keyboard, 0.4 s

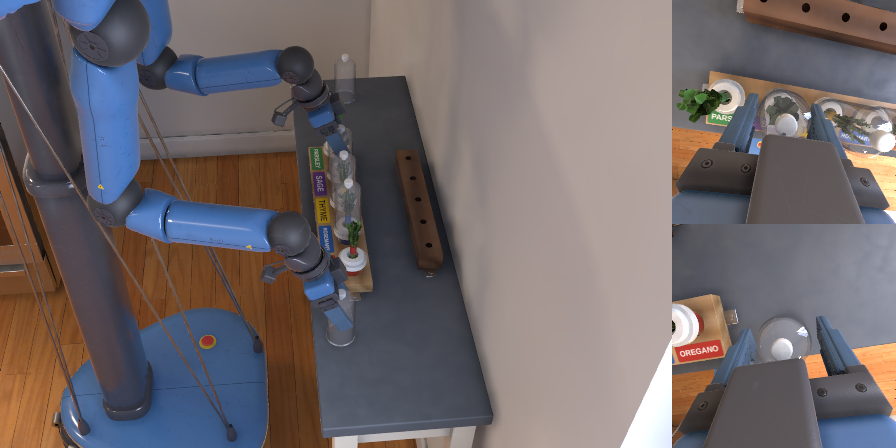R 13 1211 996, 41 91 4, 9 0 -100, 73. L 13 1151 1408, 41 91 3, 9 0 -100, 58. Base. Camera 2147, 0 71 71, 100 0 0

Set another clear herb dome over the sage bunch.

R> x20 L> a1 z15
